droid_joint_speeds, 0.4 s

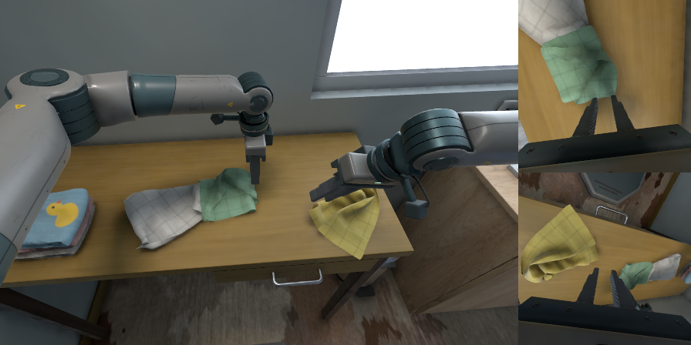R joints 92 61 -99 144 -113 61 -97, 458 -177 957, 30 37 -88, -15 93 34, 28. L joints 87 10 -99 87 -92 81 -13, 604 -33 872, -1 0 -100, 100 0 -1, 32. Torso joints 701. Base. Head -5 49. Camera 134 -8 1423, 65 -5 -75, -8 -100 0

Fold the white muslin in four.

[0.00, 0.00, 0.00, 0.00, 0.00, 0.00, 0.00, 0.78, -0.05, -0.01, -0.03, -0.04, -0.04, -0.04, -0.02, 0.75, 0.000, 0.000, 0.000, 0.000, 0.00, 0.00]
